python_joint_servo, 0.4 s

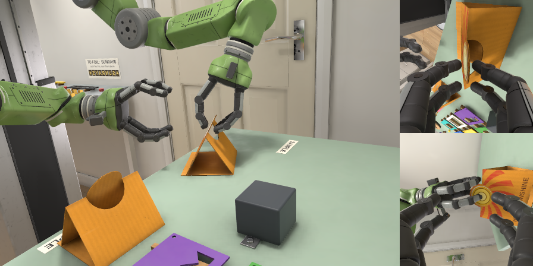R joints -97 -37 23 87 61 107 73, 309 4 934, 99 12 -10, -10 -1 -99, 71, tips 19 -44 147, 18 44 147, -18 44 147, -18 -44 147. L joints -15 -2 40 61 140 152 -32, 410 16 900, -36 -29 -89, 91 11 -41, 14, tips 18 15 147, 18 -15 147, -18 -14 146, -18 14 146. Torso joints 803. Base. Camera 585 -640 1114, -28 90 -32, 96 26 -9
right.servo_j([-1.688, -0.652, 0.404, 1.521, 1.072, 1.862, 1.276])
right.gripper.move(0.071)
right.move_thumb(0.019, -0.044, 0.147)
right.move_index(0.018, 0.044, 0.147)
right.move_middle(-0.018, 0.044, 0.147)
right.move_ring(-0.018, -0.044, 0.147)
left.servo_j([-0.255, -0.032, 0.698, 1.063, 2.452, 2.653, -0.557])
left.gripper.move(0.014)
left.move_thumb(0.018, 0.015, 0.147)
left.move_index(0.018, -0.015, 0.147)
left.move_middle(-0.018, -0.014, 0.146)
left.move_ring(-0.018, 0.014, 0.146)
torso.move(0.803)
base.move(0.000, 0.000, 0.000)

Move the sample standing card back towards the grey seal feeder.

left.servo_j([-0.252, -0.069, 0.819, 1.078, 2.365, 2.724, -0.616])
left.gripper.move(0.038)
left.move_thumb(0.018, 0.029, 0.147)
left.move_index(0.018, -0.030, 0.147)
left.move_middle(-0.018, -0.029, 0.146)
left.move_ring(-0.018, 0.029, 0.146)
